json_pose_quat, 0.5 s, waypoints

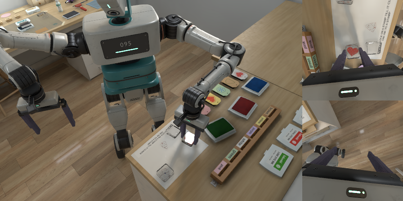R 374 -346 166, 0 0 -100, 0 -100 0, 128. L 481 186 23, 0 0 -100, -75 -66 0, 51. Base. Camera 972 -34 834, -68 10 -73, 22 97 -8
{"right": {"position": [0.374, -0.346, 0.166], "rotation": [0.000, 1.000, 0.000, 0.000], "gripper": 0.128}, "left": {"position": [0.481, 0.186, 0.023], "rotation": [0.001, -0.911, 0.412, 0.000], "gripper": 0.051}, "base": [0.000, 0.000, 0.000]}

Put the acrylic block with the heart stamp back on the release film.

{"left": {"position": [0.481, 0.187, 0.019], "rotation": [0.001, -0.911, 0.412, -0.001], "gripper": 0.063}}
